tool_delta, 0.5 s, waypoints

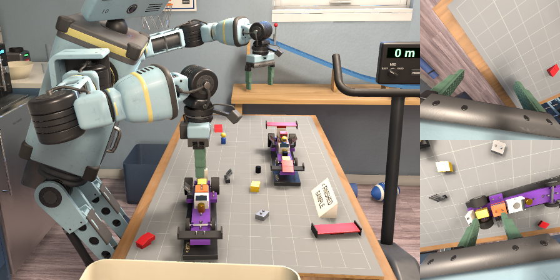R -28 416 963, 1 100 0, -4 0 -100, 49. L 194 385 1723, 0 100 0, -78 0 -63, 110. Base. Camera 528, 0 34 94, 100 1 0

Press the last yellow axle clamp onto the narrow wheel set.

R628416552500499519500 L500500500
